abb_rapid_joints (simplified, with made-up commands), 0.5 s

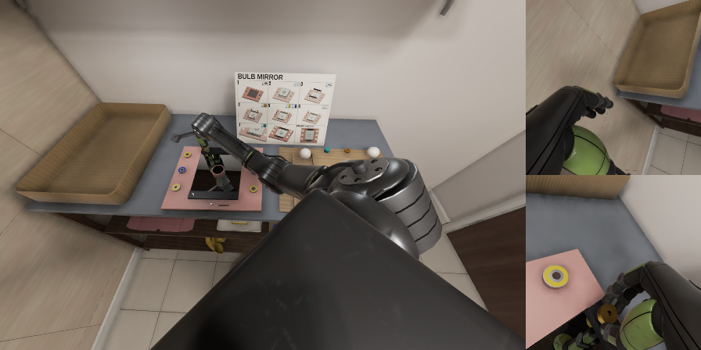R joints 40 13 -18 67 4 -68 28, 651 -248 44, 2 -1 -100, 96 -27 2, 16, tips 12 31 124, 25 63 125, 5 61 125, -9 41 58, -21 41 52. L joints 114 62 -73 111 86 -97 48, 442 274 450, 0 0 -100, -100 0 0, 96, tips 15 12 123, 21 -106 124, 4 -106 125, -13 -107 122, -28 -104 102. Torso joints 461. Base. Head -44 55. Camera 76 -49 619, 41 -40 -82, -69 -72 0
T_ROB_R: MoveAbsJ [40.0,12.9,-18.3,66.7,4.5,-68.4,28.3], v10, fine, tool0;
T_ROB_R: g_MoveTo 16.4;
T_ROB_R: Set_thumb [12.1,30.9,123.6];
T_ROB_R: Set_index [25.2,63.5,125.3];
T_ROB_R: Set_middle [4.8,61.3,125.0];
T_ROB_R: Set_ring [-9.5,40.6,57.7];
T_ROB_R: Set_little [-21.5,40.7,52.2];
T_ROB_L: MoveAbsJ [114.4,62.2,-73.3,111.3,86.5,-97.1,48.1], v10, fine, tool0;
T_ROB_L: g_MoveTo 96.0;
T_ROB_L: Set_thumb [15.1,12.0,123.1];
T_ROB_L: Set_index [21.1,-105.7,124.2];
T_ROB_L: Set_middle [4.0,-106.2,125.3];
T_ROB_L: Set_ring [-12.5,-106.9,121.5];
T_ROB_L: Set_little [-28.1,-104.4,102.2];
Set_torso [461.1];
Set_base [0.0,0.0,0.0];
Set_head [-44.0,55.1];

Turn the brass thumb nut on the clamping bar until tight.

T_ROB_R: MoveAbsJ [39.8,12.9,-18.3,67.3,4.3,-68.8,28.5], v10, fine, tool0;
T_ROB_R: g_MoveTo 2.1;
T_ROB_R: Set_thumb [21.9,56.8,113.6];
T_ROB_R: Set_index [20.9,48.0,119.5];
T_ROB_R: Set_middle [5.8,48.1,118.9];
T_ROB_R: Set_ring [-10.2,42.4,55.8];
T_ROB_R: Set_little [-21.5,41.7,51.4];
T_ROB_L: MoveAbsJ [114.4,62.3,-73.3,111.4,86.5,-97.1,48.0], v10, fine, tool0;
Set_head [-43.8,55.0];
